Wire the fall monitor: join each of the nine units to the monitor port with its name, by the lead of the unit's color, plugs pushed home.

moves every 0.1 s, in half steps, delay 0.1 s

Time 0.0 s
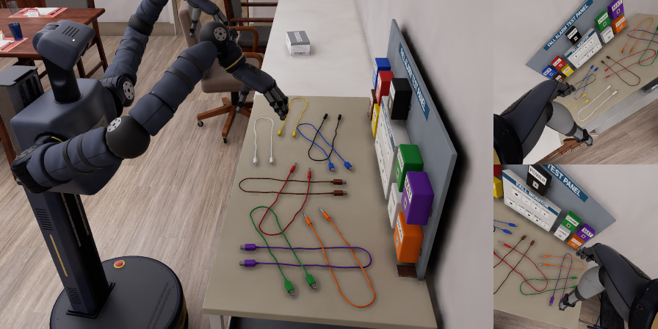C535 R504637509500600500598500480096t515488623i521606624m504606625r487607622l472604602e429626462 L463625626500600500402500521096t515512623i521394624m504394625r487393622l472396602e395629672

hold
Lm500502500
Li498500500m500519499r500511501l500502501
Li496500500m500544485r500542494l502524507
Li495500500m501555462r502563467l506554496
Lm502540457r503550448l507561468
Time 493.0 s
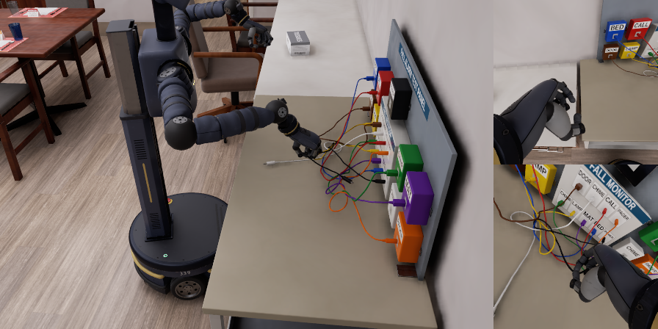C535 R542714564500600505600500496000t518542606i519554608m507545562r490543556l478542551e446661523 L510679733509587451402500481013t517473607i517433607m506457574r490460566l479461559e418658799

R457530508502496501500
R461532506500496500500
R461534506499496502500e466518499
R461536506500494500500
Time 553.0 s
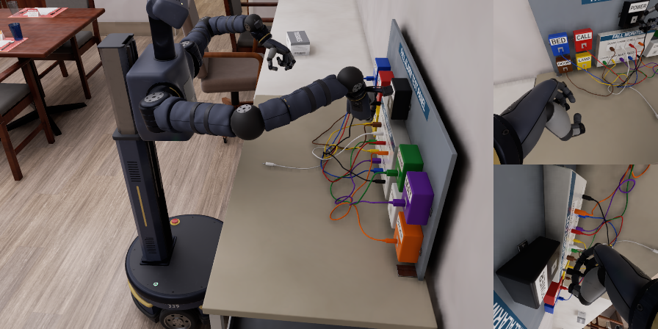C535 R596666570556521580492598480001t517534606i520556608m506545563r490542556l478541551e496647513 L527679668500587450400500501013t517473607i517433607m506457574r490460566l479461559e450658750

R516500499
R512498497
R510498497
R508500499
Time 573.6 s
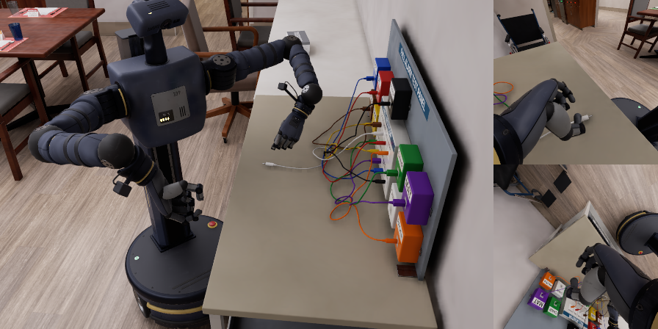C535 R470658441597523508477597496014t517527606i517567608m506544575r490540566l479539559e370644489 L516713586452586514528500596014t517474607i517432608m506456574r490460566l479461559e537659678

L500524500
L500548500
L500554500500498500500
L500546500
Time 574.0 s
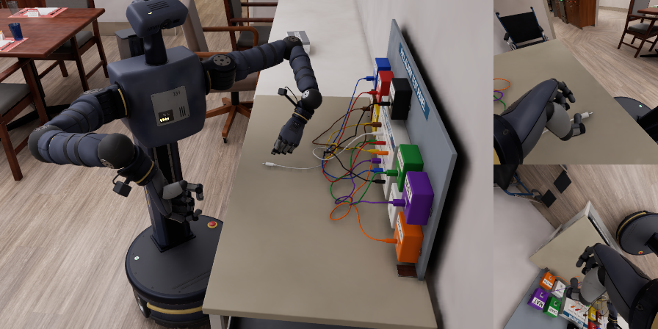C535 R470658441597523508477597496014t517527606i517567608m506544575r490540566l479539559e370644489 L516719586451586514528500596014t517474607i517432608m506456574r490460566l479461559e538659677

L499530502
L499514502500500500500
L500506500
hold
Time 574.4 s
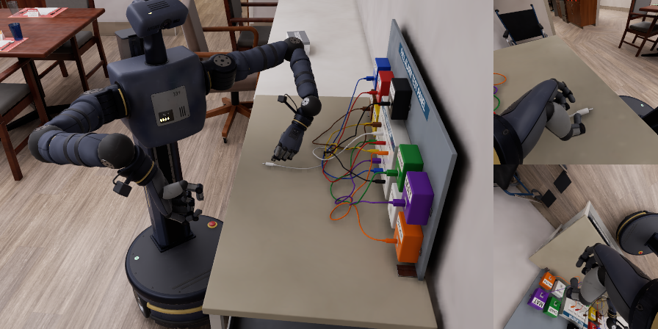C535 R470658441597523508477597496014t517527606i517567608m506544575r490540566l479539559e370644489 L516725586451586514527500596014t517474607i517432608m506456574r490460566l479461559e539660676

hold
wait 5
L488518499500502503500
L480536497501506506500
L484542498501506506500
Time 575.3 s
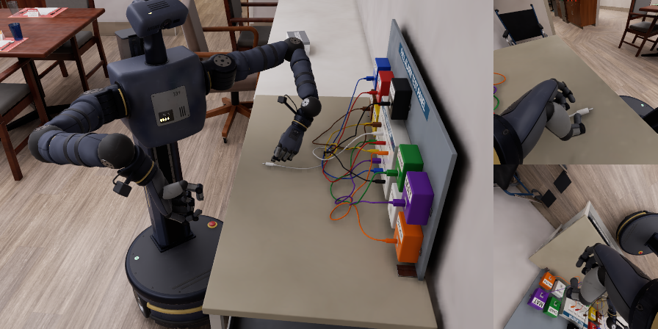C535 R470658442597523508477597496014t517527606i517567608m506544575r490540566l479539559e370644489 L515727586451586514528500596014t517474607i517432608m506456574r490460566l479461559e539660675

L491536498502502504500
L496526499
L500518500
L500510500
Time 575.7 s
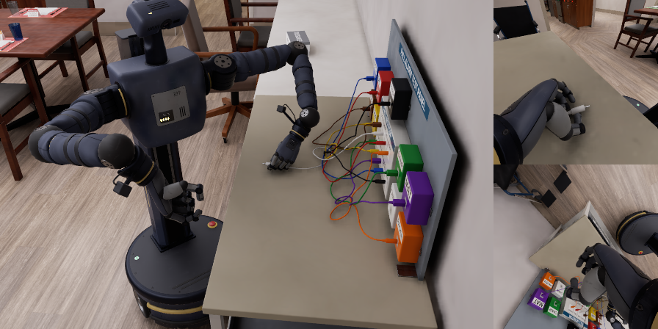C535 R470658441597523508477597496014t517527606i517567608m506544575r490540566l479539559e370644489 L512734585448584516530500595014t517474607i517432608m506456574r490460566l479461559e542662671

L499504502
hold
L500500500
Lt500496500i500504500
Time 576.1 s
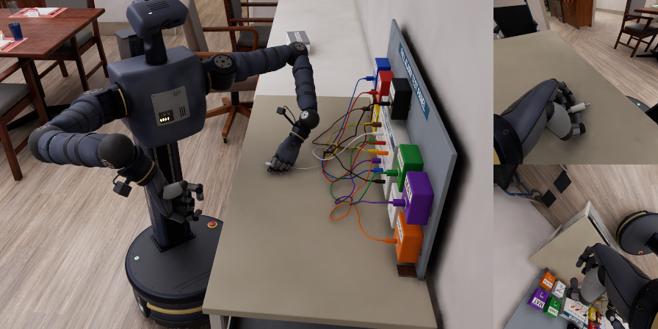C535 R470658441597523508477597496014t517527606i517567608m506544575r490540566l479539559e370644489 L512736585448584516530500595014t517473606i517432608m506456574r490460566l479461559e542663671

Lt500495500i500505500
Li501505500
Li501505500
Li501505500
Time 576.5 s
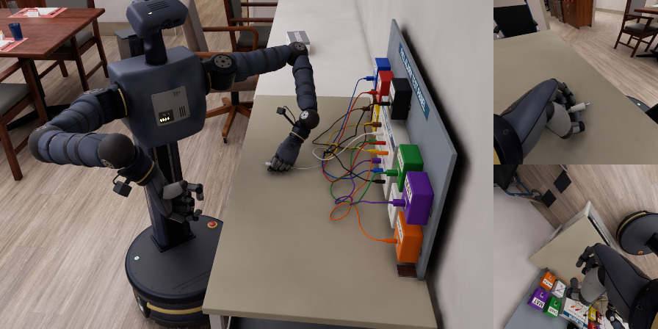C535 R470658441597523508477597496014t517527606i517567608m506544575r490540566l479539559e370644489 L512736585448584516530500595008t518469606i518436608m506456574r490460566l479461559e542663671

Lt500499500i500505500
Lt500497500i500505500
Lt500496500i500505500
Lt500499499i500502499
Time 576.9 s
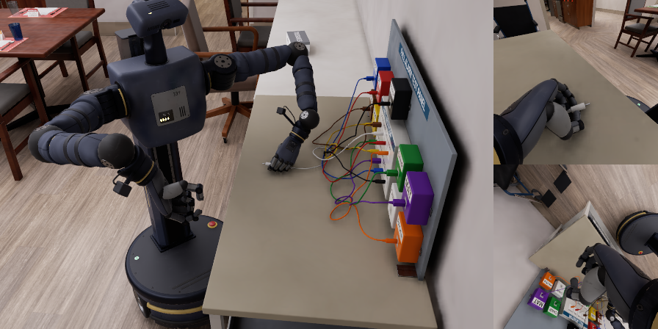C535 R470658441597523508477597496014t517527606i517567608m506544575r490540566l479539559e370644489 L512736585448584516530500595004t517468607i518442608m506456574r490460566l479461559e542663671

Lt501493497i502507496m500500498r500500498l500500499
Lt501488494i502512493m500500497r500500497l500500497
Lt501487494i502513493m500500497
Lt502487493m500500497r500500497l501500498
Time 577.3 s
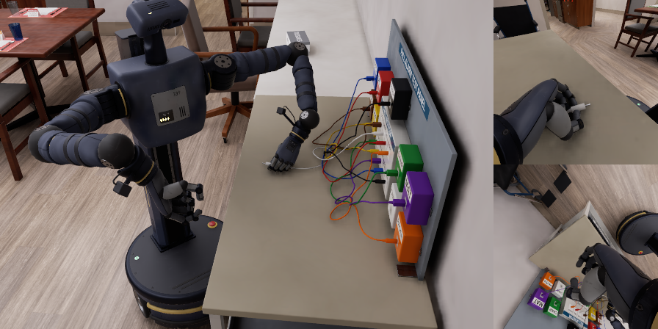C535 R470658441597523508477597496014t517527606i517567608m506544575r490540566l479539559e370644489 L512736585449584516530500595001t517466606i519444608m506456572r490460564l479460558e542663671

L500494500t501491495i501509495m500500497r500500497l501499498
L500488500t501494497i498506497m500500497l501499498
L500478500m500500497r500500497l500500498
L499468502m500500497l500500498
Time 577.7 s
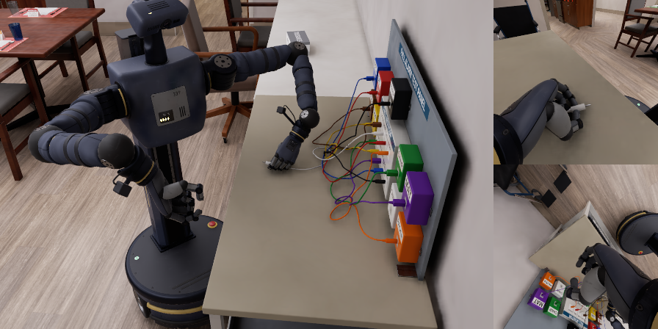C535 R470658441597523508477597496014t517527606i517567608m506544575r490540566l479539559e370644489 L512735585448584516530500595001t517466606i518444608m506456569r490460561l479460555e542662671

L500454500m500500497r500499497l500500498
L500442500
L500432500m500499497l500499498
L500432500
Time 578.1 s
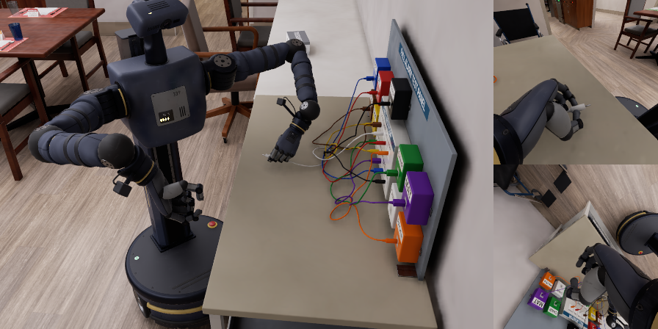C535 R470658441597523508477597496014t517527606i517567608m506544575r490540566l479539559e370644489 L512725585449584516530500595001t517466606i519444608m506456565r490459558l479460553e540660674

L499458502r500499499
L500486500
hold
Lr499499499
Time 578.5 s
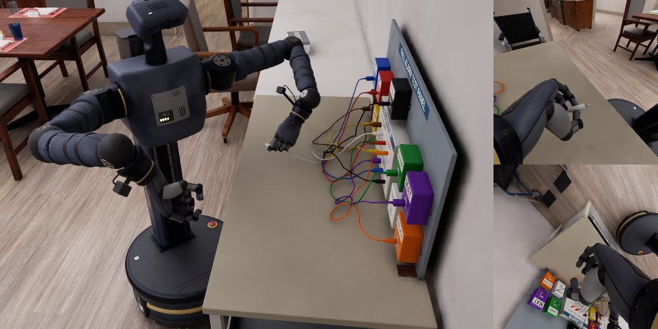C535 R470658442597523508477597496014t517527606i517567608m506544575r490540566l479539559e370644489 L512716585449584516530500595002t517466606i519444608m506455563r490459557l478459551e538659677

hold
hold
L504482491504516495500
L510462480504532491500
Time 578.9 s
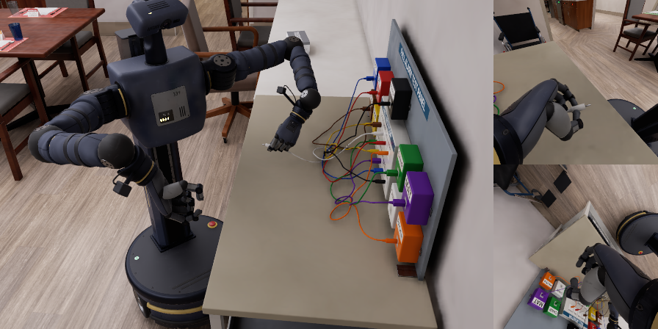C535 R470658442597523508477597496014t517527606i517567608m506544575r490540566l479539559e370644489 L512715586449584517531499595002t517466606i519444608m506455563r490458556l478459551e539659677

L518454469506546485500t501493497i501507496r500499500
L522454464506554479500
L524458458502558477500t501492496i501508495e545506393
L525466456499556474500t501491496i502509495e533496395
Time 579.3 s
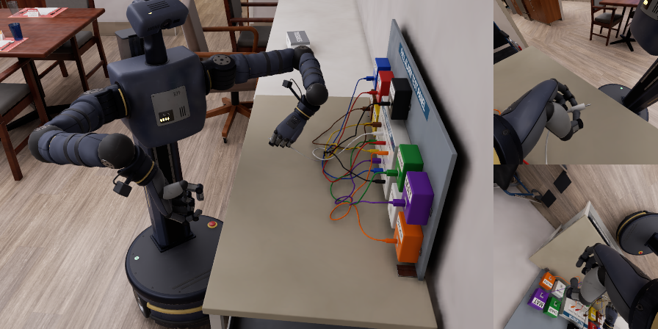C535 R470658441597523508477597496014t517527606i517567608m506544575r490540566l479539559e370644489 L517706579469589535562490578001t517466606i518444608m506455563r490457556l478459551e547663661

L528470456500552467500e524494401
L528476456501548458500
L527480453499542452500t502490495i502510495
L527482453497534448500t502489494i502511494
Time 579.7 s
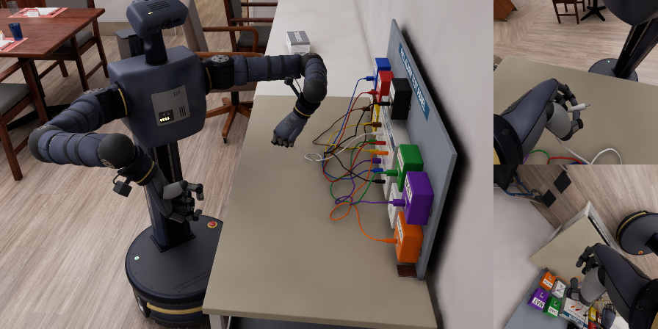C535 R470658441597523508477597496014t517527606i517567608m506544575r490540566l479539559e370644489 L525700570509591540581470550001t517466607i519444608m506455563r490457556l478459551e553662639

L528486456496530445500t502487493i501512492
L529488457493526442500
L532492457489524442500
L532496457486522442500i500512493e497480468
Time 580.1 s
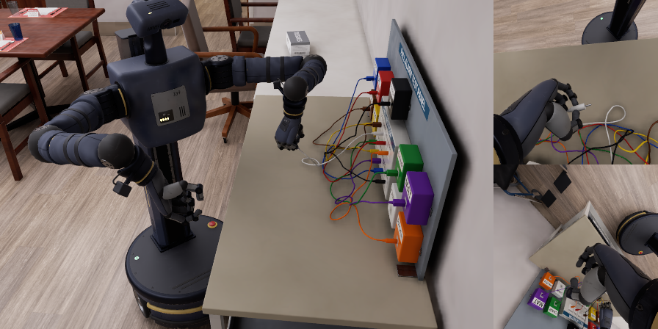C535 R470658441597523508477597496014t517527606i517567608m506544575r490540566l479539559e370644489 L534697559553579530571439535001t516466606i520445608m506455563r490457556l478459551e553658624

L534498458482522444500
L537502458478524446500
L537504458475528449500
L537506460475534454500
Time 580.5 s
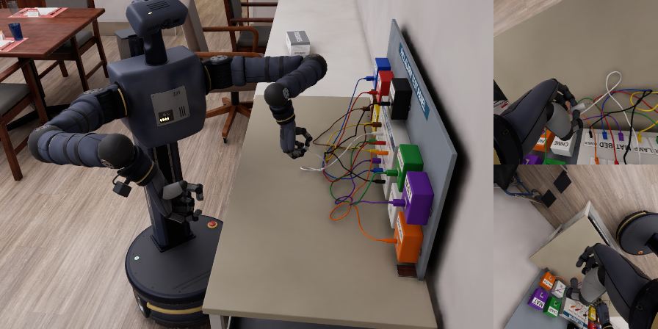C535 R470658441597523508477597496014t517527606i517567608m506544575r490540566l479539559e370644489 L543696549584553509547419535001t517466606i519444608m506455563r490457556l478459551e552655618

L540508463481544466500
L543510462492554477500
L545510463504560485500
L548510463513562490500
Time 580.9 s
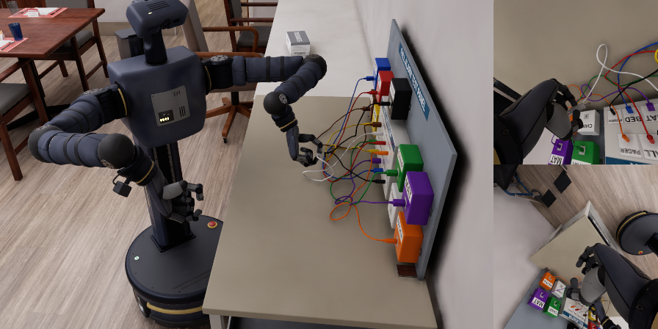C535 R470658441597523508477597496014t517527606i517567608m506544575r490540566l479539559e370644489 L552697539591532473539412528001t517466606i519444608m506455563r490457556l478459551e553658624

L548510463520560490500
R500500500 L546512462522558487500t502489494i502510494e499492512
L547514460522556481500t502493496i501507496l500499500
L549514461521556478500t502494497i501505497
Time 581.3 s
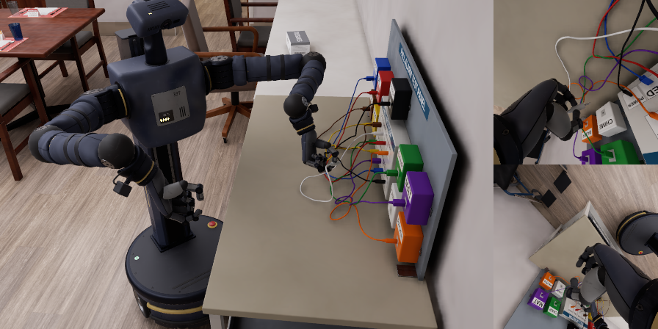C535 R470659442597523508477597496014t517527606i517567608m506544575r490540566l479539559e370645489 L561699530574531441537407498001t517466606i519444608m506455563r490457556l478459551e553658630

L548518463521556476500
L546520465519554474500i501506497
L541520468515550476500t500494497
L539524472512540481500
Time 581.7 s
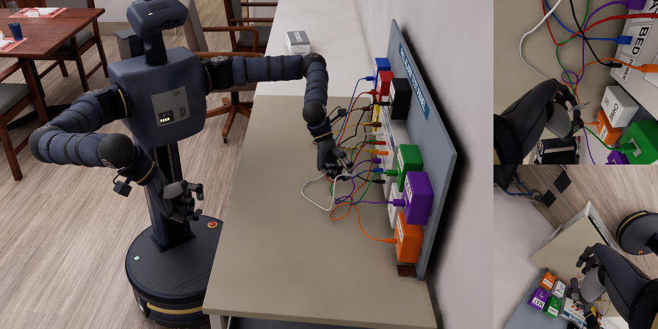C535 R470658442597523508477597496014t517527606i517567608m506544575r490540566l479539559e370645489 L571703521551530419514405474001t518466606i518444608m506455563r490457556l478458551e553658628

L546540465507526488500t500493497i501507496
L555554453503512492500
L550558450
L535554454t501492496i502509495
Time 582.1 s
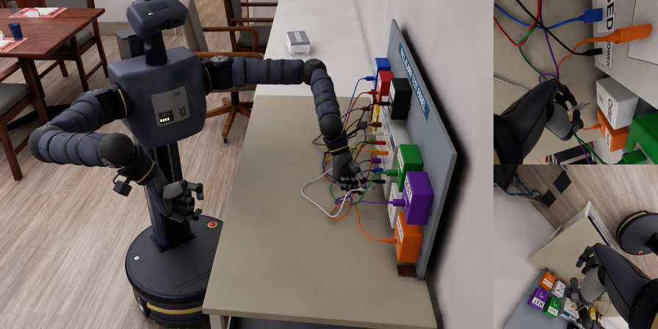C535 R470658442597523508477597496014t517527606i517567608m506544575r490540566l479539559e370645489 L581712512540530413501405468001t518466606i518444608m506455563r490457556l478458551e553661622

L520542463t501490495i502510494e492516454
L510530473t501489495i502511494e492508467
L505518484t501487494i502512493
L500512493t501491496i502509495
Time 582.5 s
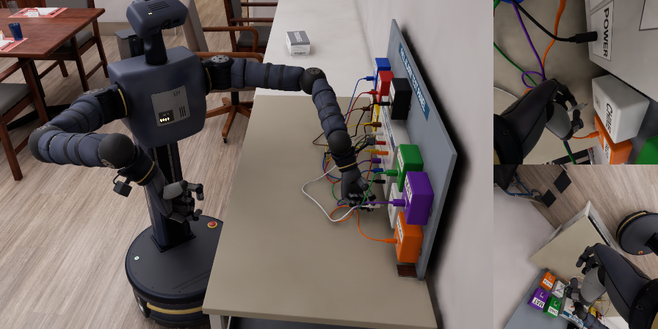C535 R470658442597523508477597496014t517527606i517567608m506544575r490540566l479539559e370644489 L585721504540530413501405468001t518466606i518444608m506455563r490457556l478458551e551665612

L498504496t500494497i500507496
L501502498i498507496
hold
hold
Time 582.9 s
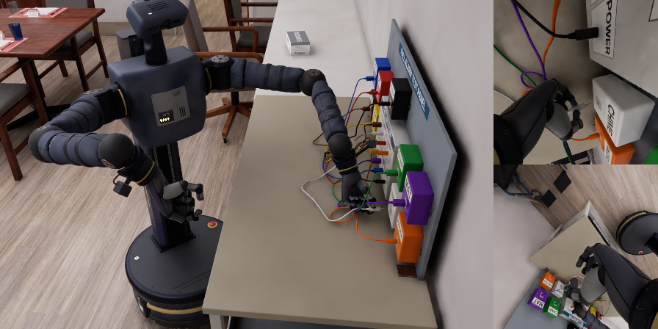C535 R470658442597523508477597496014t517527606i517567608m506544575r490540566l479539559e370645489 L586722504540530413501405468001t517466606i518444608m506455563r490457556l478458551e551666611

hold
L502500497498502499500
L509500494498502496500
L512502491
L512502491500502497500
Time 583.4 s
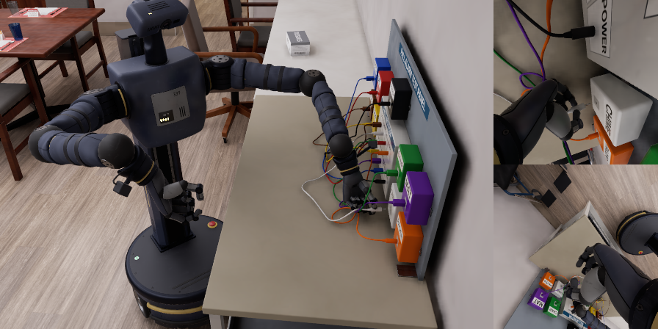C535 R470658442597523508477597496014t517527606i517567608m506544575r490540566l479539559e370645489 L587722503539528413499405469001t517466606i518444608m506455563r490457556l478458551e551666610

L510500493
L510500497
L508500499
L507500500
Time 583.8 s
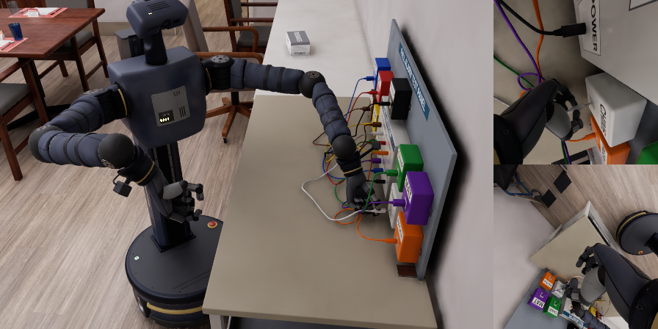C535 R470658441597523508477597496014t517527606i517567608m506544575r490540566l479539559e370645489 L589722501539528412498405469001t517466606i518444608m506455563r490457556l478458551e550667609

hold
L504500501
hold
L503498502
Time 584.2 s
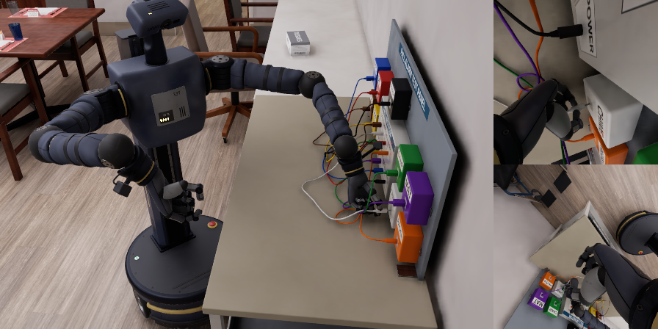C535 R470658442597523508477597496014t517527606i517567608m506544575r490540566l479539559e370645489 L590722502539528412498405469001t517466606i518444608m506455563r490457556l478458551e550667609

hold
L502498504
L503498502
L503498502
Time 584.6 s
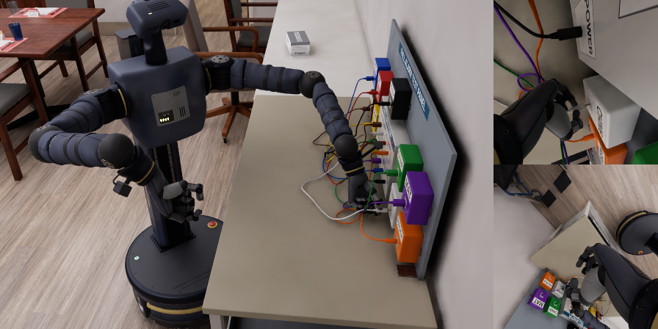C535 R470658441597523508477597496014t517527606i517567608m506544575r490540566l479539559e370645489 L590722502539528412498405469001t517466606i518444609m506455563r490457556l478458551e550667609

L503500502t501493497
L504500501t501491496i502509495
Lt501490495i502510494
Lt502489495i502511494
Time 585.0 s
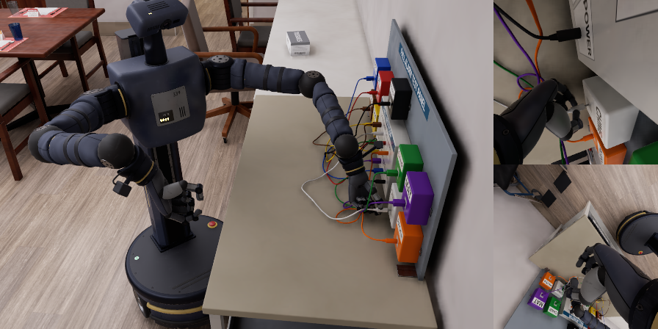C535 R470658441597523508477597496014t517527606i517567608m506544575r490540566l479539559e370645489 L591722502539528412498405469001t517466606i519444609m506455563r490457556l478458551e551667609

Lt502488494i502512493
Lt502486493i503513492
Lt503483491i503517489l501501500
L508498499t504474482i503526478m500500501r500500501l501501501
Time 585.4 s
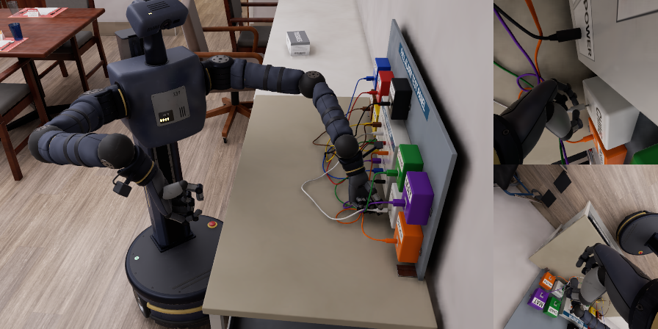C535 R470658441597523508477597496014t517527606i517567608m506544575r490540566l479539559e370645489 L591722502539528412498405469001t516465606i520444609m506455563r490457556l478458551e550667609

L513500500t506470476i507528473
L518500499t507468474i508530471r500500499
L520500500t508468473i509531469r500500499l500500499
L519502502m500500499
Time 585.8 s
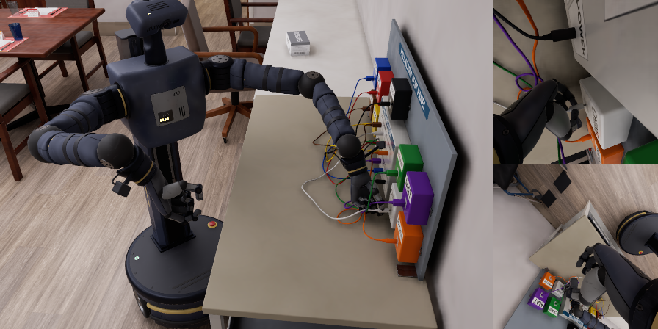C535 R470658441597523508478597496014t517527606i517567608m506544575r490540566l479539559e370645489 L592722502539528412498405469000t515463605i518442609m506455564r490457556l478459552e550667608

L522502501t508470474
L524504501
L526504502
hold
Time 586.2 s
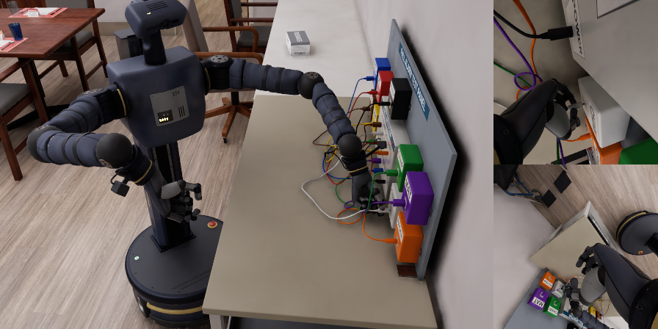C535 R469658442597523508478597496014t517527606i517567608m506544575r490540566l479539559e370645489 L593721501538528412498405469000t514461604i518440608m506455563r490457556l478459551e550667607

hold
L523506502
hold
hold
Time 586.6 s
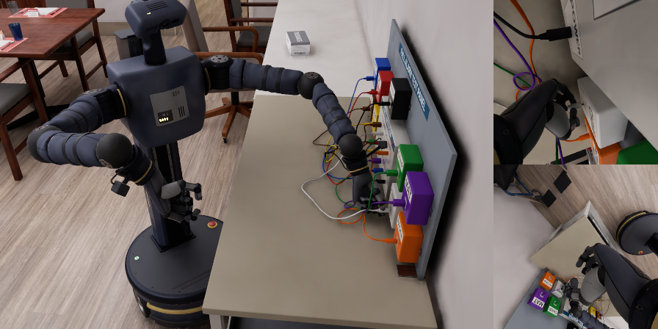C535 R469658442597523508478597496014t517527606i517567608m506544575r490540566l479539559e370645489 L593721501538528412498405469000t513460604i518439608m506455563r490457556l478459551e550667607

hold
hold
hold
hold
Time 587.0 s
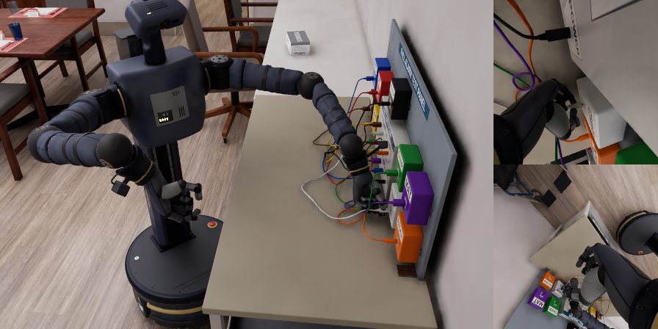C535 R469658442597523508478597496014t517527606i517567608m506544575r490540566l479539559e370645489 L594721501539528412498405469000t514460604i518439608m506455563r490457556l478459551e550667607

hold
hold
hold
L506502502
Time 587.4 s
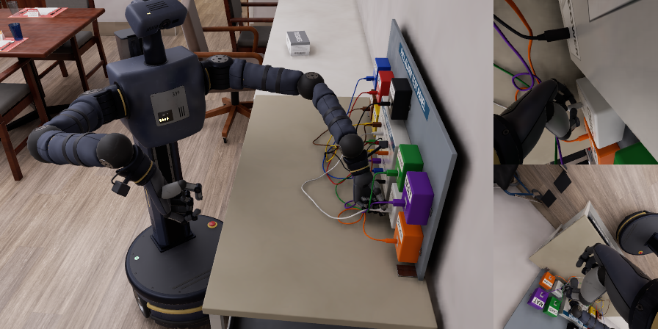C535 R469658442597523508478597496014t517527606i517567608m506544575r490540566l479539559e370645489 L594721501539528412498405469000t514460604i518439608m506455563r490457556l478459551e550667607

L497500500500500500500t509472477i508533474
L494500501t507479485i507529480m500500503r500501502l500501501
Lt504494497i502513493m500501506r500501504l501501505
R497498500 L496500499t503506502i500500499m500501511r500502508l501503506
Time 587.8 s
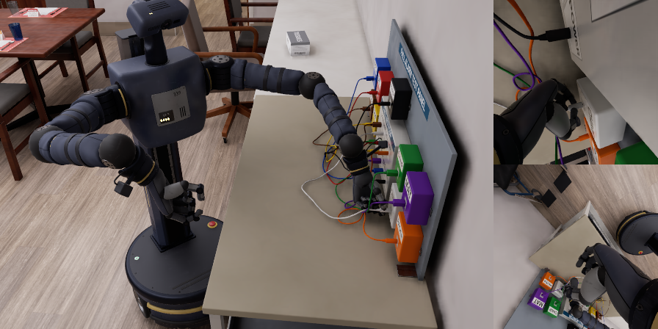C535 R471658442597523508477597496014t517527606i517567608m506544575r490540566l479539559e370645489 L594721501539528412498405469000t515461605i518440608m506456564r490458557l478459551e550667608

R496500499 L497498498t503507502i500497499m500502506l501501507
Lt502506501m500501504r500501505
Li500498500m500499502l500499504
Lt500501500m500499502r500500502
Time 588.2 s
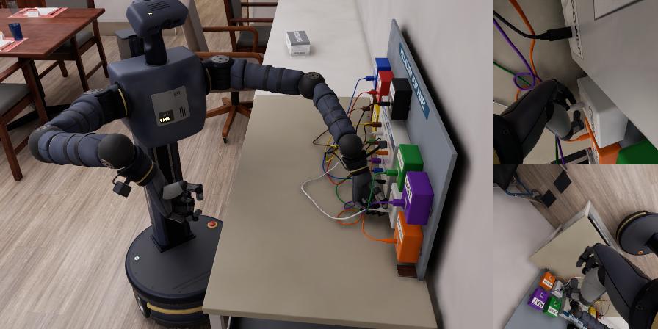C535 R470658441597523508477597496014t517527606i517567608m506544575r490540566l479539559e370645489 L593721501539528412498405469006t518468607i518438607m506458573r490460565l479461559e550667608

L497500500t500499500
L483500502
R500500500 L471502506500500497500
R502500501 L468502509501500496500i500501500l501501499
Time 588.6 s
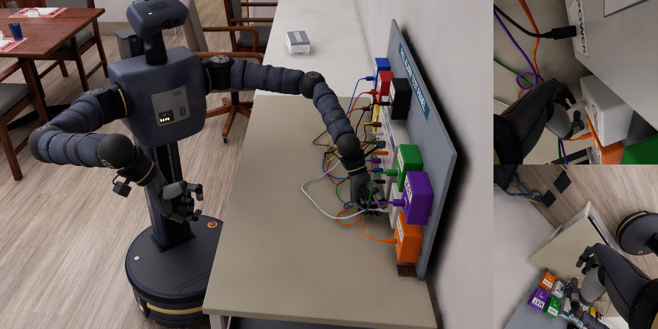C535 R470658441597523508477597496014t517527606i517567608m506544575r490540566l479539559e370645489 L591721501538528412498405469006t518468607i518437608m506457574r490460566l479460561e550667608

L472500507501500496500l500500499
L484500505l500500499
hold
L500500500
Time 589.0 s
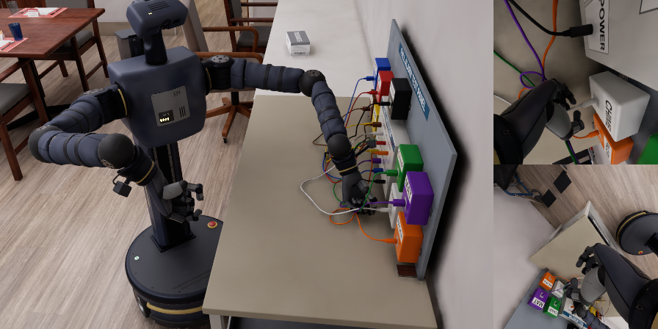C535 R470658442597523508477597496014t517527606i517567608m506544575r490540566l479539559e370645489 L586721503539527412496405469006t518468607i518438608m506457574r490460566l479461560e551666611

Lt499497500i500504500
Lt499496500i500505500
Lt500496500
Li500505500
Li500505500
